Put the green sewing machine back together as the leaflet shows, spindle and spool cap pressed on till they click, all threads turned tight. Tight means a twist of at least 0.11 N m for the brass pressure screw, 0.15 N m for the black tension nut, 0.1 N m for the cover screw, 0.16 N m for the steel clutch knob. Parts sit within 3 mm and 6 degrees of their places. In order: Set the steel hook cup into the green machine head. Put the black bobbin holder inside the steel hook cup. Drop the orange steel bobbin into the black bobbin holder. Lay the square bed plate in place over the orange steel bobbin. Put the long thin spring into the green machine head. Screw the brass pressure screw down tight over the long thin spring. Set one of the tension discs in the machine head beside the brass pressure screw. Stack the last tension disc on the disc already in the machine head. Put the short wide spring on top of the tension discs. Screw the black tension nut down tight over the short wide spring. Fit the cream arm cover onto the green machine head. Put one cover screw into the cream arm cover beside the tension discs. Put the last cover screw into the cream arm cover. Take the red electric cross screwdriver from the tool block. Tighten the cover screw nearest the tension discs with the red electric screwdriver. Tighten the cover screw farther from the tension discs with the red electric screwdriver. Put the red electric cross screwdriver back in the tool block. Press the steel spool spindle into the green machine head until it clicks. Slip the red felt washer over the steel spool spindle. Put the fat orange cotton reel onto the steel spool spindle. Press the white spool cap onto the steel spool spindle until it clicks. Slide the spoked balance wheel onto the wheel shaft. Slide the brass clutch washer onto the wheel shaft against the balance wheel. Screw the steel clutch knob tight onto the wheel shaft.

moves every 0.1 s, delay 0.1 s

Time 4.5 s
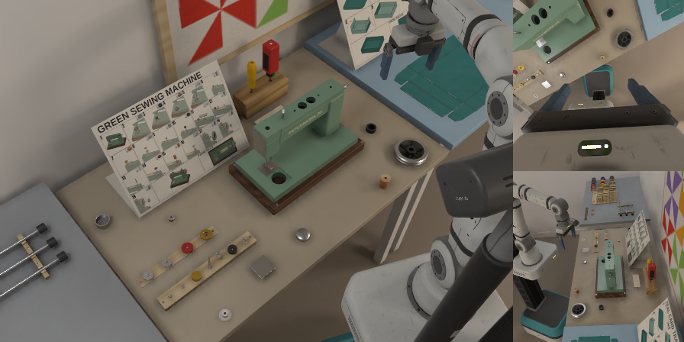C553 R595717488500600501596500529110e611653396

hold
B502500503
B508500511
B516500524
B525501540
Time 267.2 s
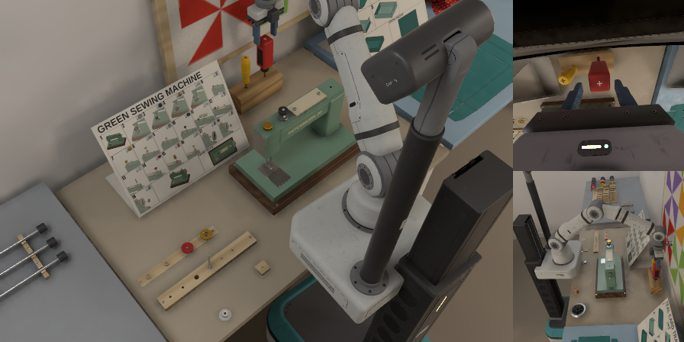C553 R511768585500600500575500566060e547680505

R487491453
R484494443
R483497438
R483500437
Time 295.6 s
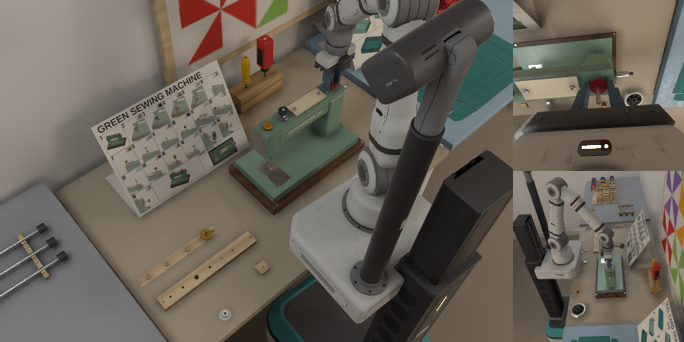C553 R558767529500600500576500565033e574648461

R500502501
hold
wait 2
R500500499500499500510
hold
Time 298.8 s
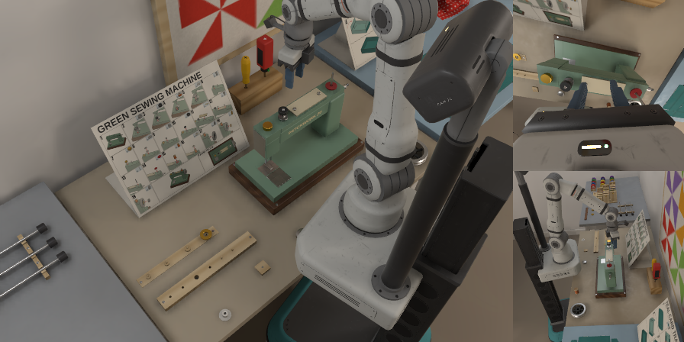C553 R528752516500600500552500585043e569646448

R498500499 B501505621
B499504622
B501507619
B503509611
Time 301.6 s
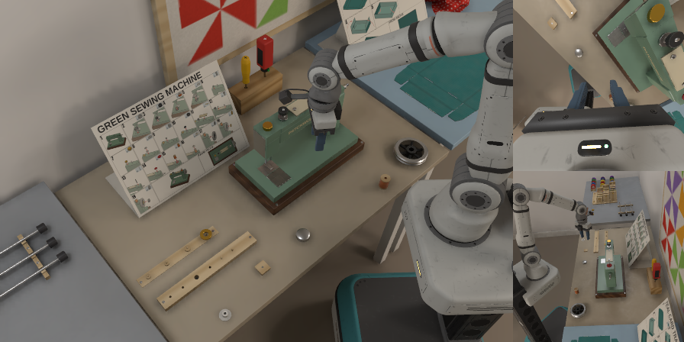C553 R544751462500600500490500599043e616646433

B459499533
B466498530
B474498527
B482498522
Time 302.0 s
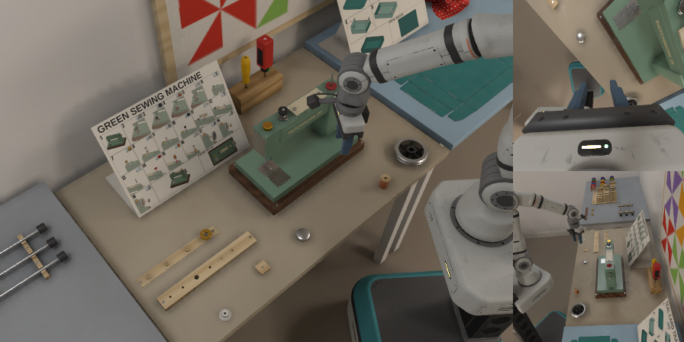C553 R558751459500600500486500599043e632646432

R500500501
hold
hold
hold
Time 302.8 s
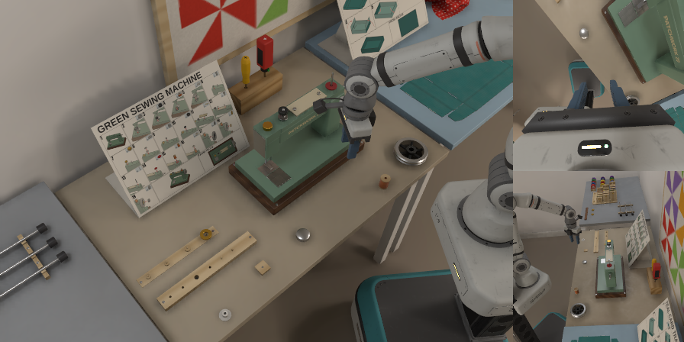C553 R561752457500600500484500599043e636646432

hold
R500501500 B500500500
R500507500e500507500
R500516500e500516500
R500524500e499523500
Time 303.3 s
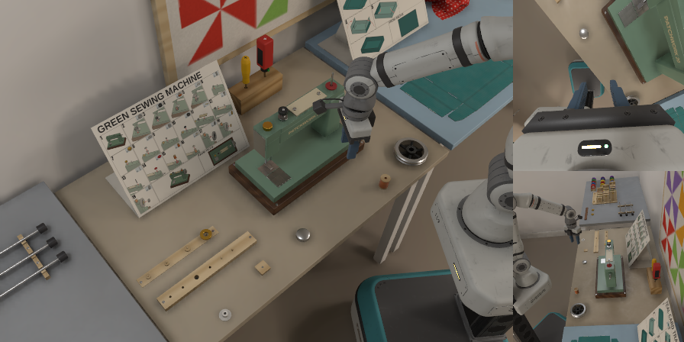C553 R560752457500600500484500599043e636646432

R500528500e498524501
R500526500e498523501
R500523500e500522500
R500521500e501522500
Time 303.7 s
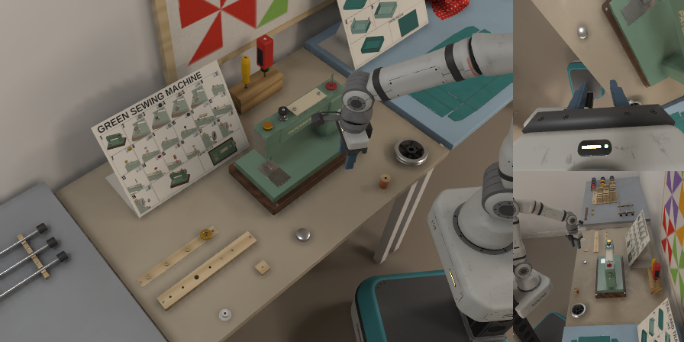C553 R561763457500600500483500599043e635656432

R500521500e501522500
R500518500e502522499
R500511500e503517499
hold
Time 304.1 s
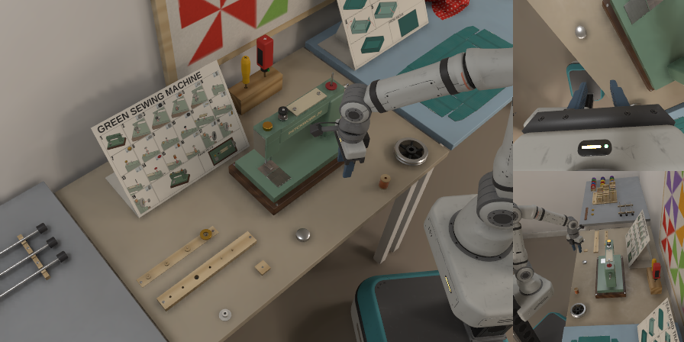C553 R560772457500600500484500599043e636665432

hold
hold
hold
hold
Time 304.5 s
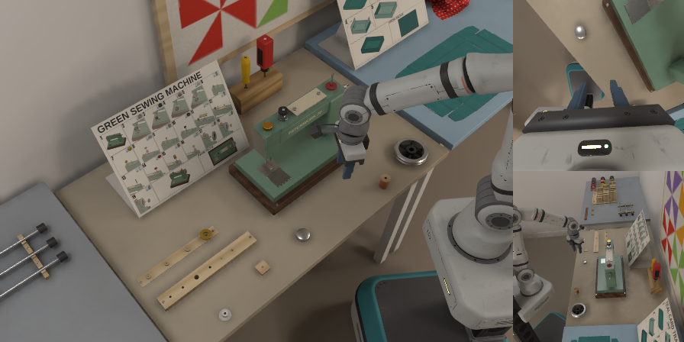C553 R560772457500600500483500599043e636667432

R505505505500506500503
R512512512500512500500
R521522522500520500500
R527529529500527500500
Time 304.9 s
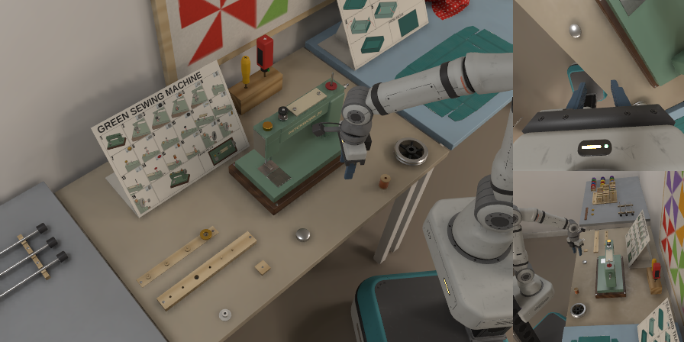C553 R564776460500600500494500600046e636667432

R531533533500529500500
R531534533500529500500
R531533533501527500500
R531533533501527500500
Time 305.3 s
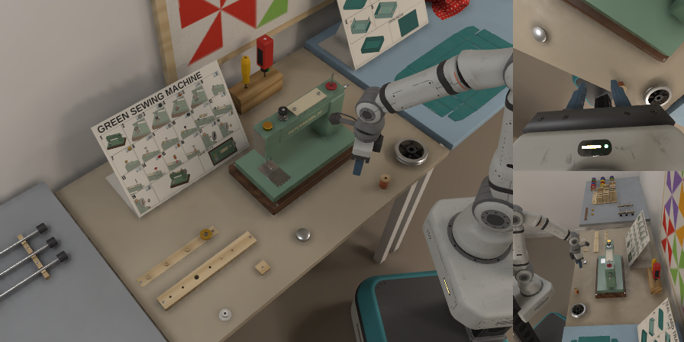C553 R576789473500600499534501594046e634667437

R532533533501526500500
R531533532500526499500
R526528528500522499500
R520521522501517500500
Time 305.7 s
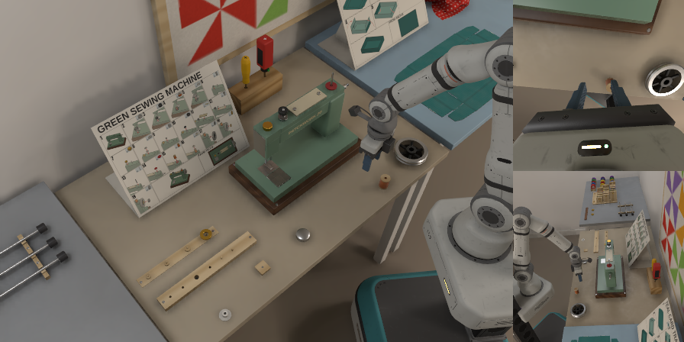C553 R588802486500600499566501576046e630670446

R513513514501511500500
R507507508501506500500
R502504504
R501501501
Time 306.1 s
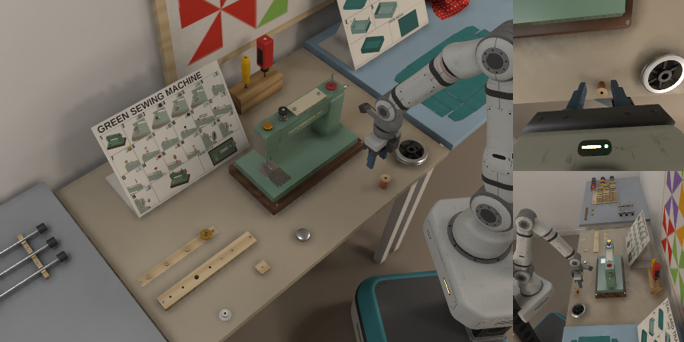C553 R593808492499600500575501566046e628672453

hold
R500500500500501500500
R500500500
hold
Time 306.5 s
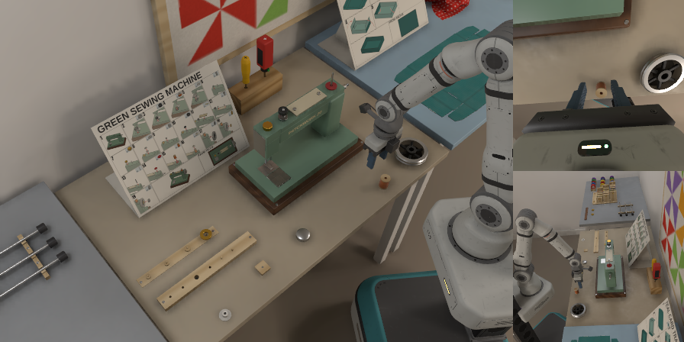C553 R593808492500600500576500565046e628672453

hold
R504504496
R508509492
R513515487
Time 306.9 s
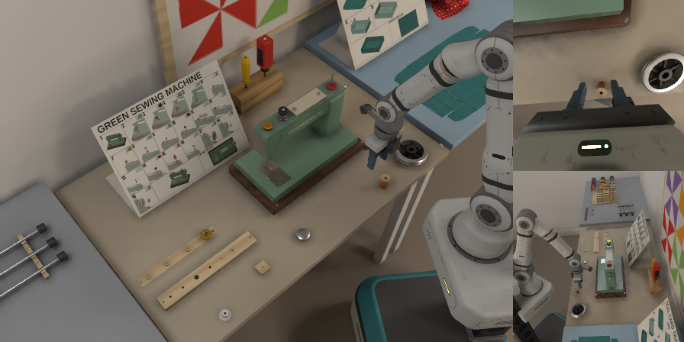C553 R594809491500600500576500565046e628672453

R516519484
R515522485
R511522488
R506517494
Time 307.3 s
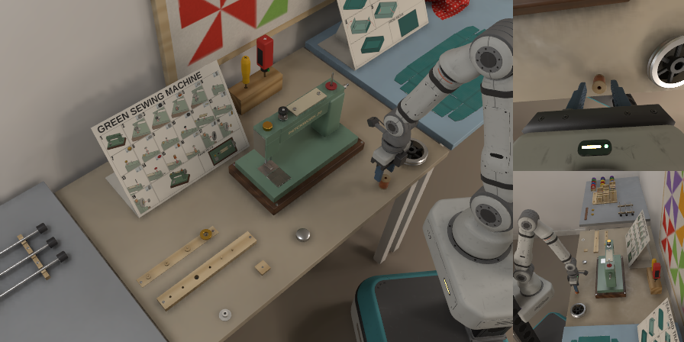C553 R600817485500600500576500565046e626673456

R503511498
R501505499
hold
hold
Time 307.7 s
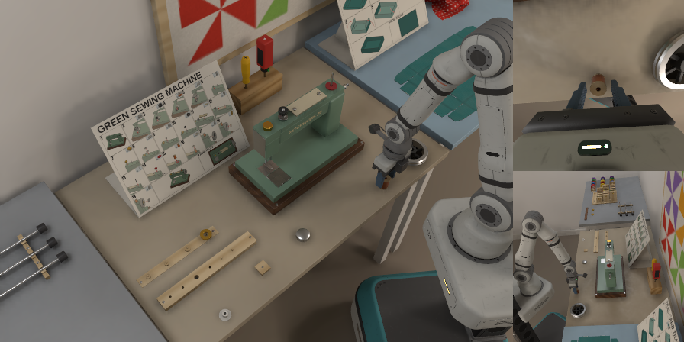C553 R601821484500600500576500565046e623675459

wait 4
R500500501500499500460
R500500501500499500460
R500500500500500500460
R500500499500500500463
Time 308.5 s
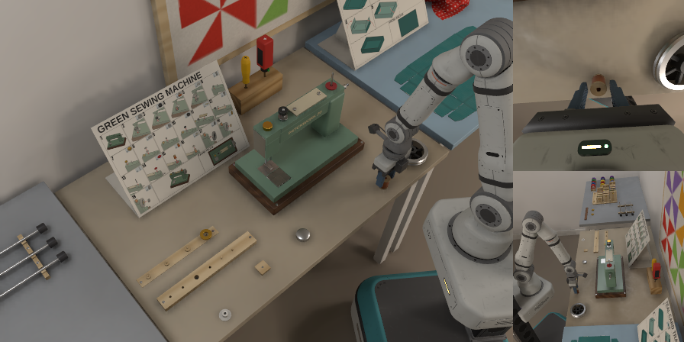C553 R601821484500600500575500566037e623675459

hold
hold
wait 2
R500494500
R500487501
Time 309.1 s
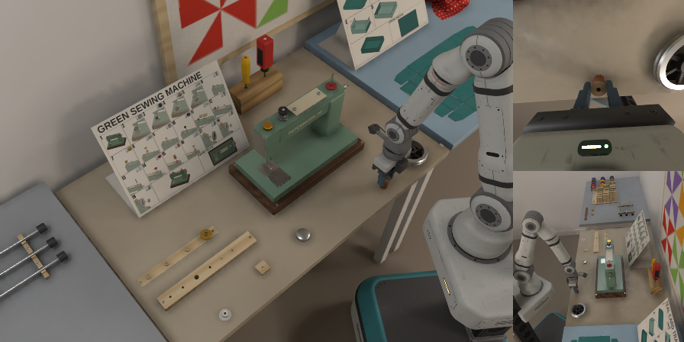C553 R601821484500600500575500566028e623675459

R498476503
R495467506
R488457513
R481451519
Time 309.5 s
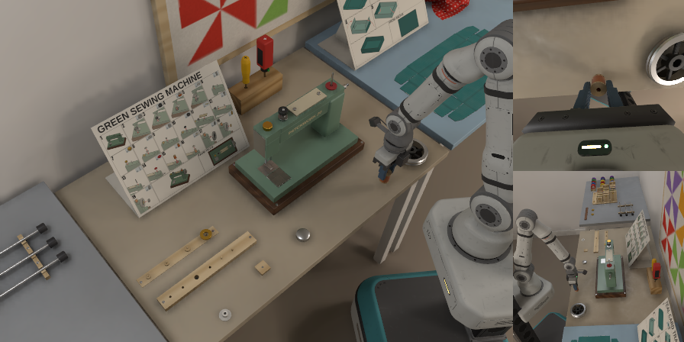C553 R600812485499600500575500566028e629672452

R476449524
R474449527
R473449528
R473450529
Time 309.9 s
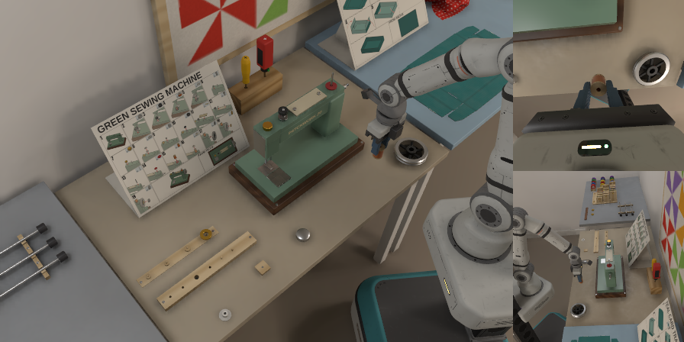C553 R591792494500600500575500566028e636668445

R473450528
R473450528
R473450528
R472450529
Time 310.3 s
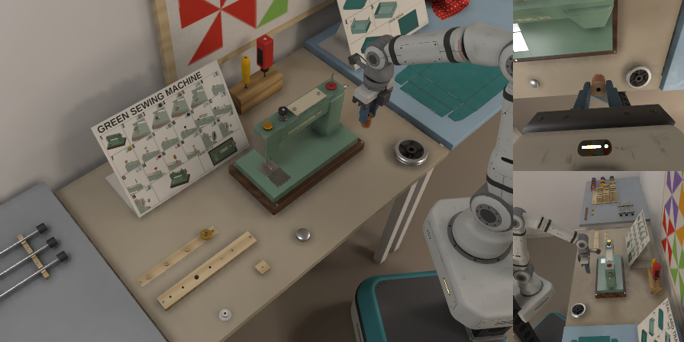C553 R581771505500600500575500566028e636668445

R471452530
R470455531
R469463533
R469472533
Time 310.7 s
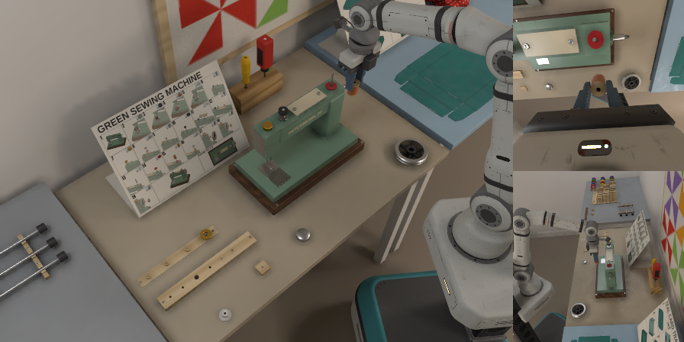C553 R570751516500600500575500566028e630671450

R474485528
R481496520
R489502512
R494503507
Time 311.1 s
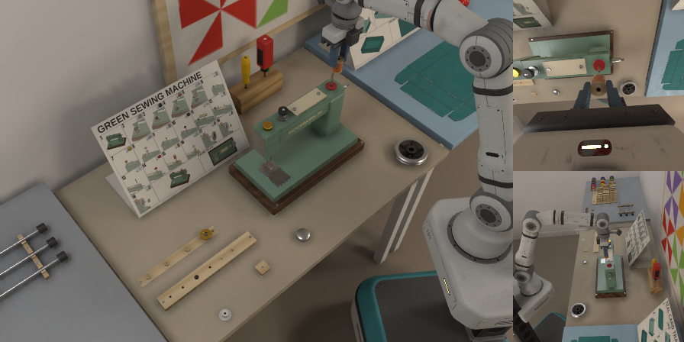C553 R559743527500600500575500566028e622676459

hold
R499501501
hold
hold
hold
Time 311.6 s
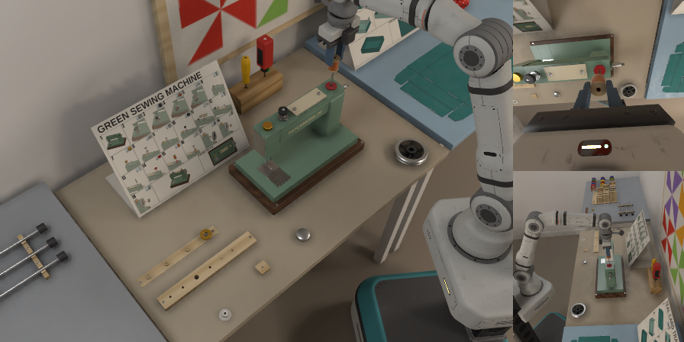C553 R558744529500600500575500566028e620677461

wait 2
R501500500
R502502501
R502504501
R502506501
R501506500
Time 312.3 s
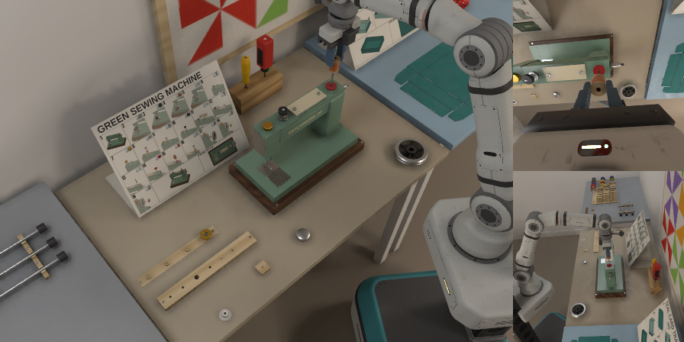C553 R558745530500600500575501566028e620677461

R500504500
R500503500
R500503500
R500504500
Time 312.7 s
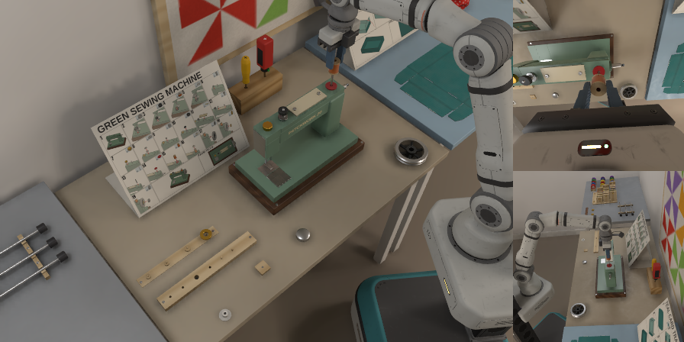C553 R558747530500600500575500566028e620677461

R500504500
R500504500
R500504500
R500505500
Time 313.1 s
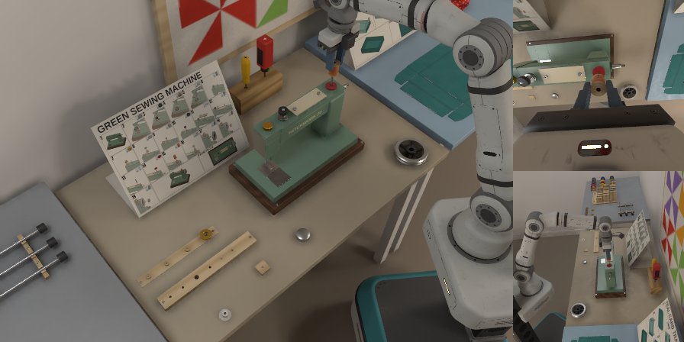C553 R558749530500600500575500566028e620677462

R500506500
R500506500
R501506500
R501506500
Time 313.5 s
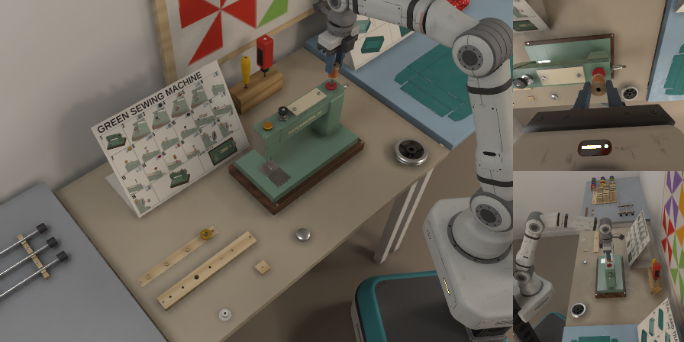C553 R558751530500600500575500566028e620677462

R500506500
R500506500
R500506500
R500506500
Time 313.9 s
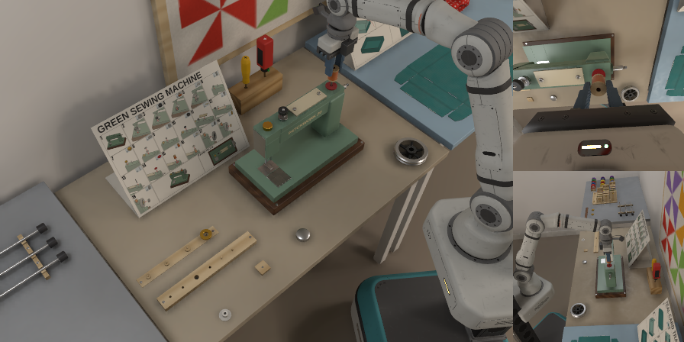C553 R558754530500600500575500566028e620678462

R500505500
R500506500
R500506500
R500506500
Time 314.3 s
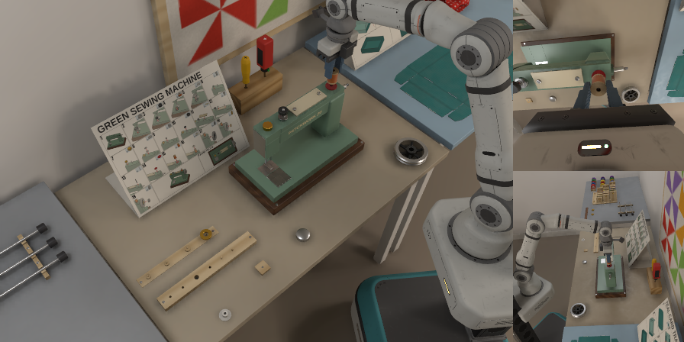C553 R558756530500600500575500566028e619678462

R500506500
R500506499
R500506500
R500505500
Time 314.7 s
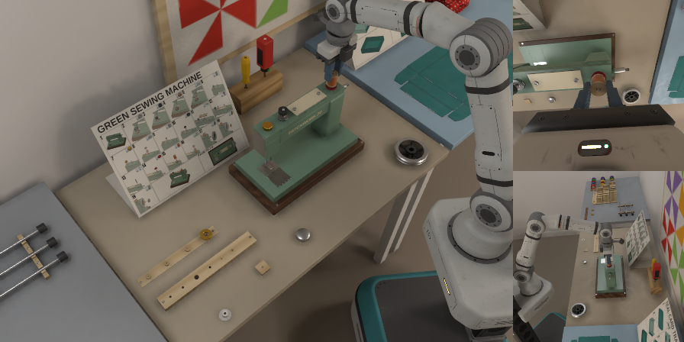C553 R558759530500600500575500566028e619678463

R500504500
hold
hold
hold
R501500500500500499510
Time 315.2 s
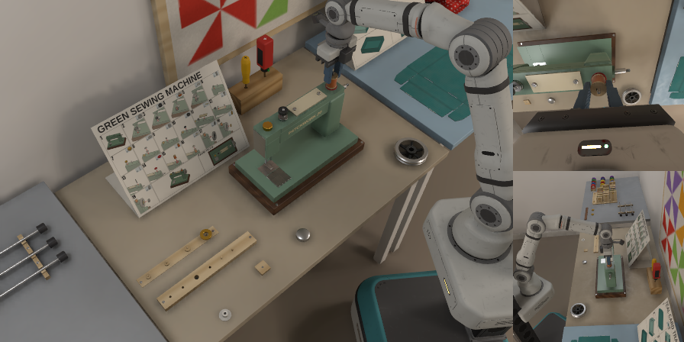C553 R558760530500600500575500566028e619678463

hold
R500500500
hold
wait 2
R500487500
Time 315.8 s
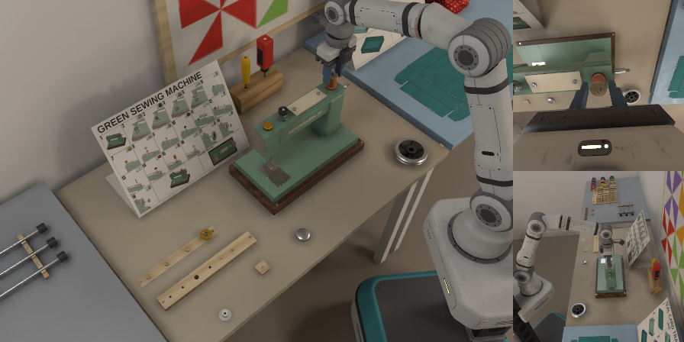C553 R558760530500600500575500566038e618679463

R500475500
R499471499
R498476496
R493483489
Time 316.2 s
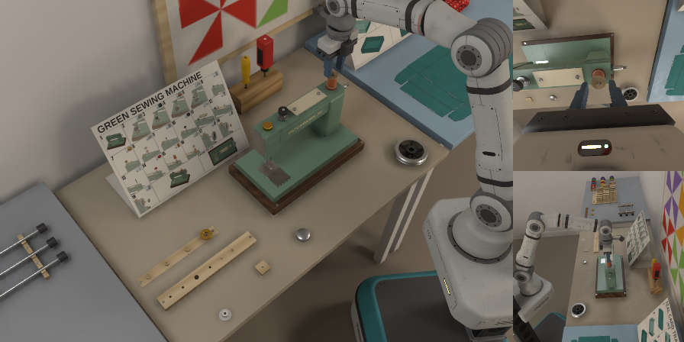C553 R558753529500600500575500566038e619678462

R488488479
R480497465
R474504454
R470511447
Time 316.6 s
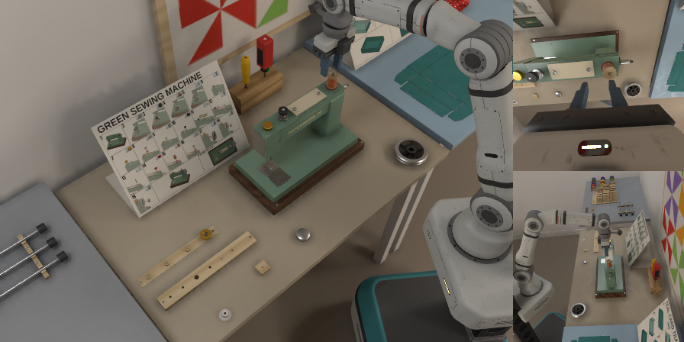C553 R554748521500600500575500566038e619676458

R469516445
R469521446
R469523446
R470525447
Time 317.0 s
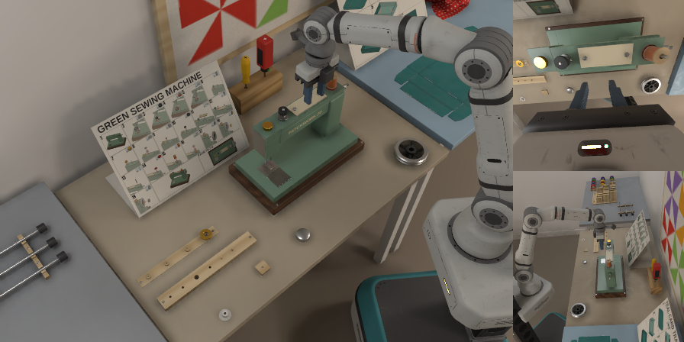C553 R541754500501600500575499566038e616675450

R470526447500500501500
R470527448
R470528448
R470529449
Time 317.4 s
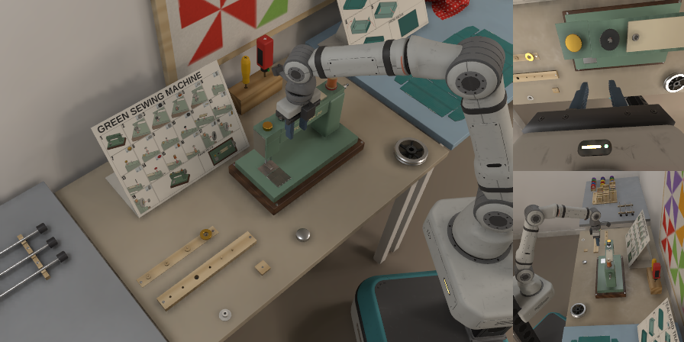C553 R529764478500600500575500566038e610676444

R470530449
R470529450
R470529450
R471530449
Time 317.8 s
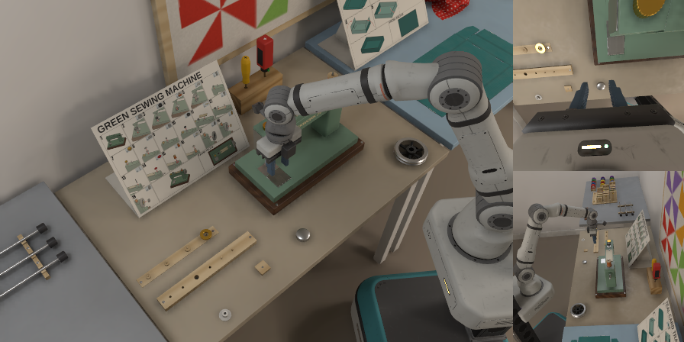C553 R517776457500600500575500566038e599681438

R471530449
R470529449
R470528449
R470528449
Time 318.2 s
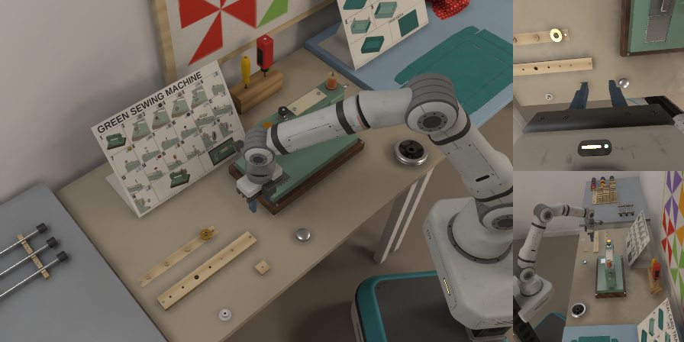C553 R505788437500600500575500566038e588689430

R470528449
R470528449
R470528448
R470528448
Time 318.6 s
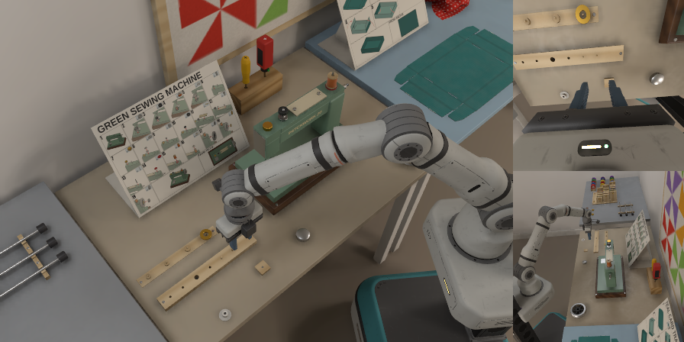C553 R492800416500600500575500566038e576701421

R470527450
R475523458
R481518468
R488511480
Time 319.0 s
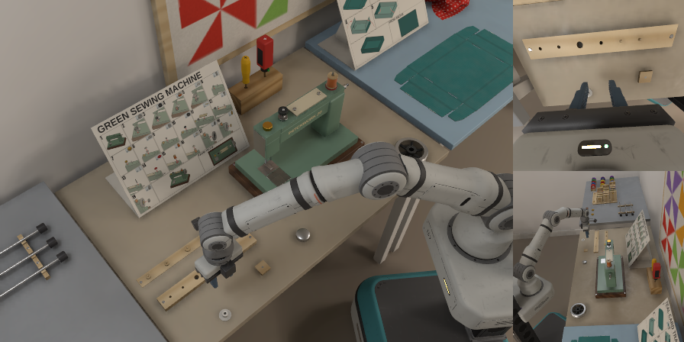C553 R481811396500600500575500566038e566718410

R493507488
R497503495500501500500
R499500499
R500499501500500500500
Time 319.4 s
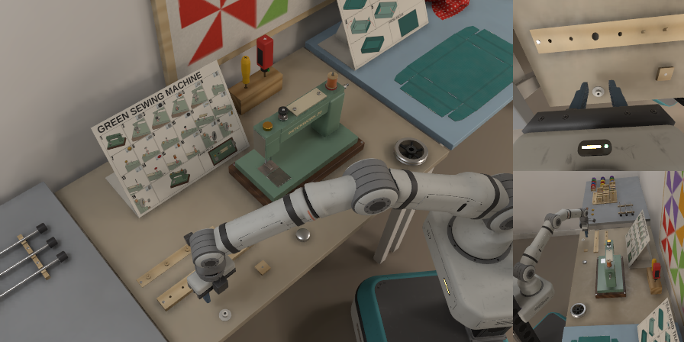C553 R477814389500600500576500565038e563724407

R500499501
hold
R500500500
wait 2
R503503496500500500491
R507508491
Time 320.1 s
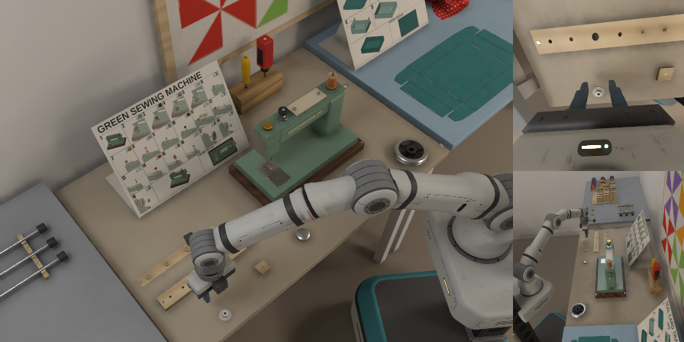C553 R477814390500600500576500565038e563724407

R512514484
R514517481
R513519482
R510519487
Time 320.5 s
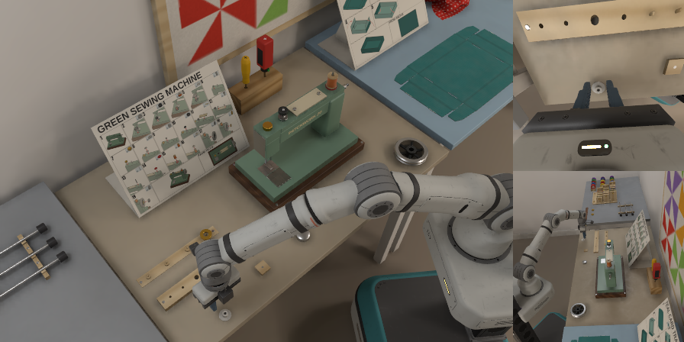C553 R481819384500600500576500565029e564724404

R506515493
R503509498
R500503500
hold
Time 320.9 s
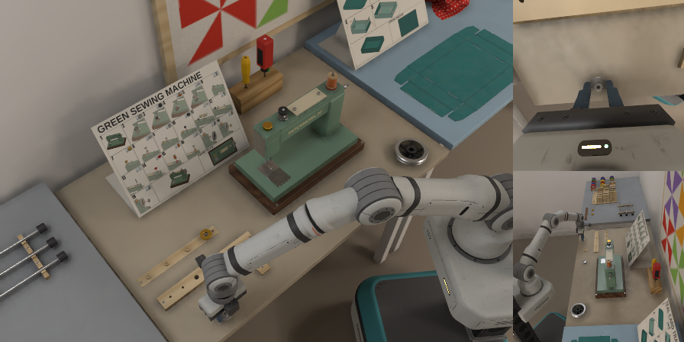C553 R484825381500600500576500565029e564725402

hold
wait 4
R500500500500500500471
hold
hold
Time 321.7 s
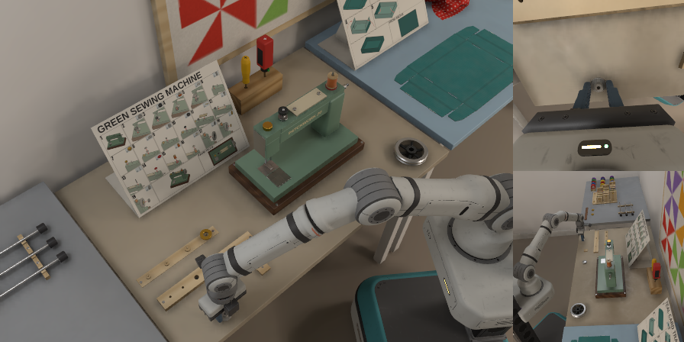C553 R484826381500600500576500565029e564725402

hold
hold
hold
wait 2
R500493500
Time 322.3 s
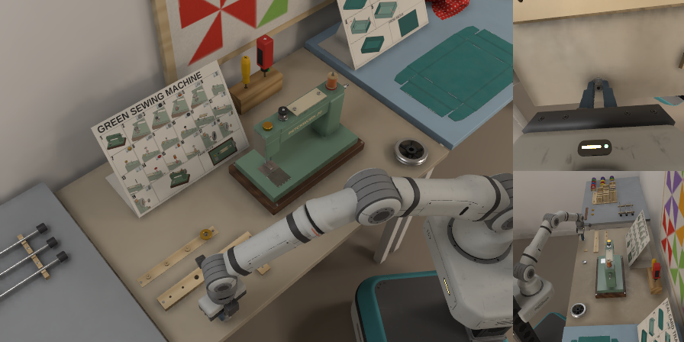C553 R484826381500600500576500565015e564725402

R501487500
R502481503
R505479509
R510472522
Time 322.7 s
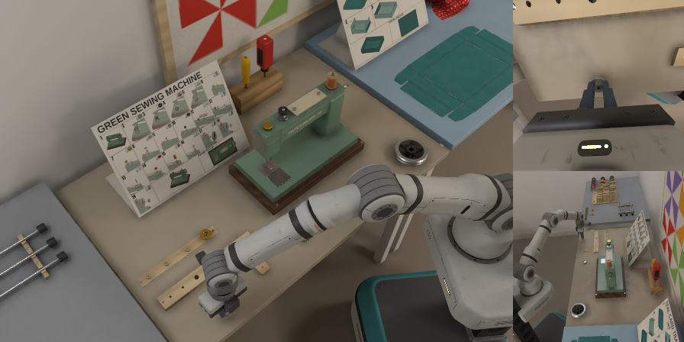C553 R484820381500600500576500565015e565723402

R518467535
R523464545
R525467550
R526470552
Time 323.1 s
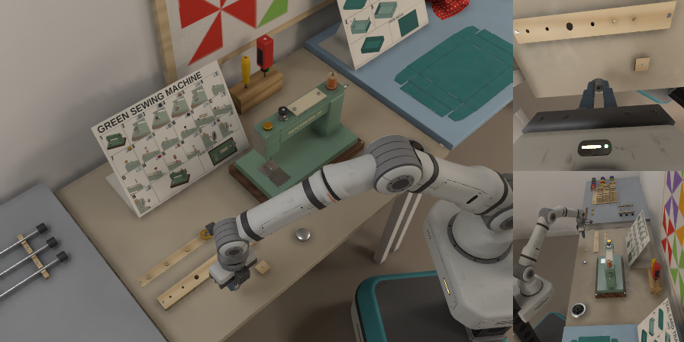C553 R491807396500600500576501565015e571709410

R527471553
R528471553
R528472553
R527472554
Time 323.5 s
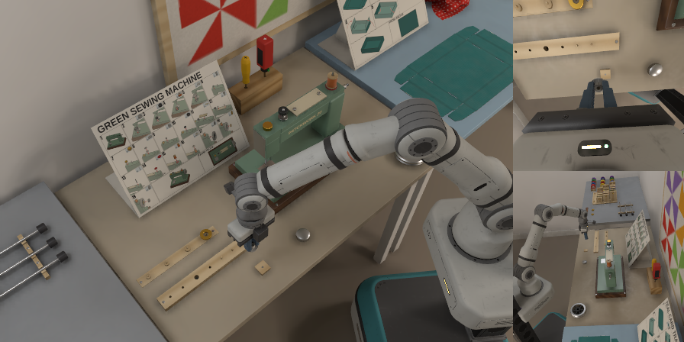C553 R502796417500600500576501565015e582694421

R526472554
R527472554
R527472553
R527472553
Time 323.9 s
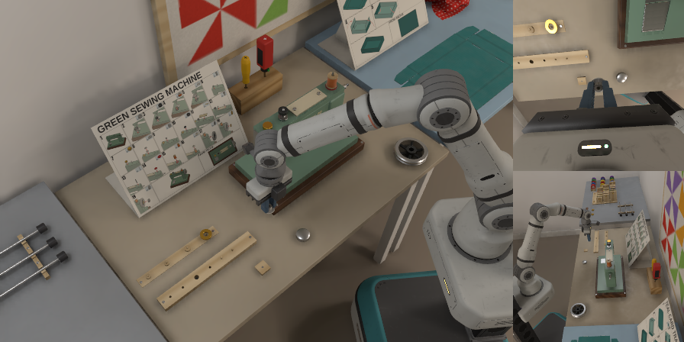C553 R513785439500600500576500565015e594684430

R526472553
R526471554
R526471554
R527471553
